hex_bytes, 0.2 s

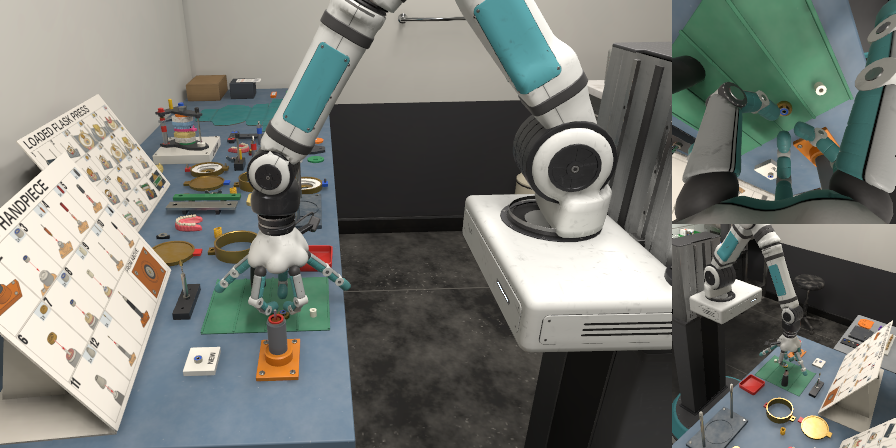R -102 528 763, -1 100 0, 3 0 -100, 25, tips 0 -21 133, 112 -36 130, 12 17 132, -12 17 132, -112 -36 130. Base. Camera 558, -1 44 90, 100 1 0

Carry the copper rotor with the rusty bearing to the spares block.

8018F36B4800800800D65800800800800800800800800800800800800800800800800800800
